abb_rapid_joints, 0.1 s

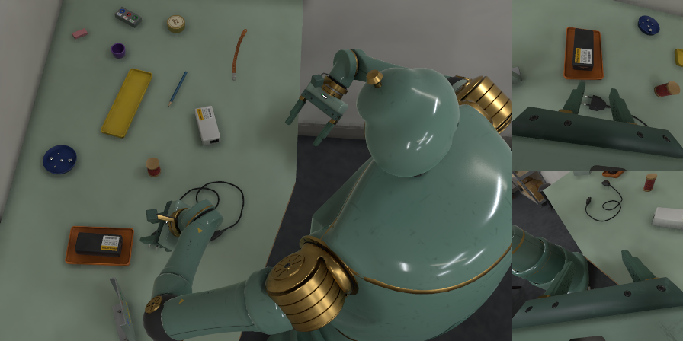R joints 20 39 -30 75 -107 86 -119, 404 -221 101, -1 80 -61, 100 1 -1, 85. L joints 43 35 -83 91 28 -89 -47, 490 243 75, 62 32 -72, 49 -87 3, 45. Torso joints 450. Base. Camera -127 556 1551, 32 -36 -87, -72 -69 2
T_ROB_R: MoveAbsJ [19.5,38.9,-29.7,75.0,-107.0,86.0,-118.7], vmax, fine, tool0;
T_ROB_R: g_MoveTo 84.8;
T_ROB_L: MoveAbsJ [43.2,34.8,-83.4,90.5,27.8,-88.6,-47.4], vmax, fine, tool0;
T_ROB_L: g_MoveTo 44.7;
Set_torso [450.0];
Set_base [0.0,0.0,0.0];

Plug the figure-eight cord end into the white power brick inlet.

T_ROB_R: MoveAbsJ [19.5,38.9,-29.7,75.1,-107.0,86.0,-118.7], vmax, fine, tool0;
T_ROB_L: MoveAbsJ [39.1,32.5,-86.4,95.3,18.8,-94.3,-43.2], vmax, fine, tool0;
Set_base [0.2,-0.1,0.0];
